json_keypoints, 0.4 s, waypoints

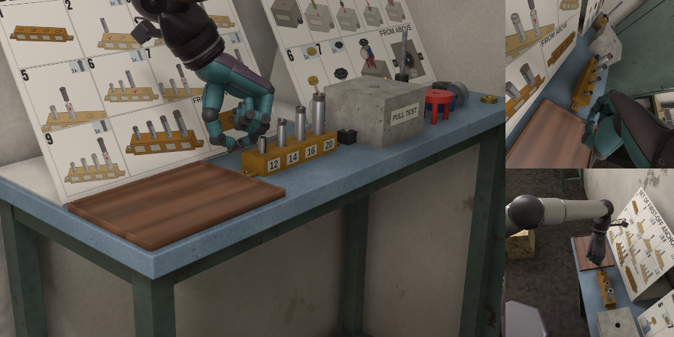R 546 -156 49, -18 20 -96, -42 -90 -11, 0, tips 18 35 106, 19 54 108, 7 44 66, -10 42 59, -22 41 53. Camera 87 649 364, 45 -82 -34, -88 -48 0
{"arm": {"points": [566.7, -180.1, 164.5, 549.8, -146.9, 50.0, 541.4, -164.9, 47.8], "thumb": [17.7, 35.0, 106.0], "index": [19.3, 54.1, 107.9], "middle": [6.8, 43.9, 65.9], "ring": [-10.2, 41.6, 58.6], "little": [-21.7, 40.9, 53.3]}}

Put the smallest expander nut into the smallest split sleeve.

{"arm": {"points": [611.9, -191.3, 158.6, 540.4, -168.8, 64.3, 542.3, -188.3, 60.4], "thumb": [18.8, 41.0, 103.0], "index": [19.7, 48.6, 105.0], "middle": [6.8, 44.8, 63.4], "ring": [-10.2, 42.6, 57.1], "little": [-21.7, 41.4, 51.7]}}
